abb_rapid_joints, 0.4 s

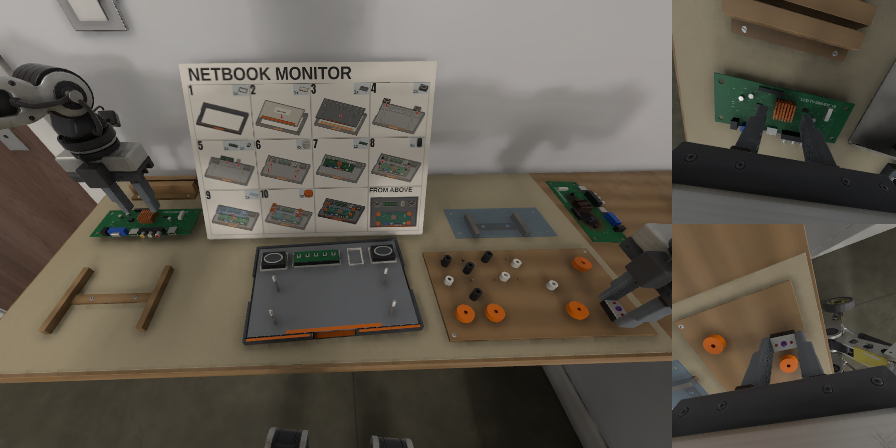R joints 108 91 -116 121 -94 84 -60, 321 -396 889, 0 0 -100, -100 0 0, 29. L joints 107 64 -118 85 -81 78 25, 469 406 906, 0 0 -100, 9 -100 0, 41. Torso joints 383. Base. Head 4 47. Camera 119 5 1255, 68 5 -73, 7 -100 0
T_ROB_R: MoveAbsJ [108.5,91.3,-116.1,120.8,-94.3,83.8,-60.3], vmax, fine, tool0;
T_ROB_R: g_MoveTo 28.7;
T_ROB_L: MoveAbsJ [106.8,63.6,-117.6,85.5,-81.4,78.0,24.6], vmax, fine, tool0;
T_ROB_L: g_MoveTo 41.0;
Set_torso [382.6];
Set_base [0.0,0.0,0.0];
Set_head [3.8,47.1];

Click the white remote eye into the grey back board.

T_ROB_R: MoveAbsJ [113.6,77.2,-121.7,125.2,-90.6,80.1,-45.0], vmax, fine, tool0;
T_ROB_R: g_MoveTo 18.8;
T_ROB_L: MoveAbsJ [106.8,63.6,-117.6,85.4,-81.4,78.0,24.5], vmax, fine, tool0;
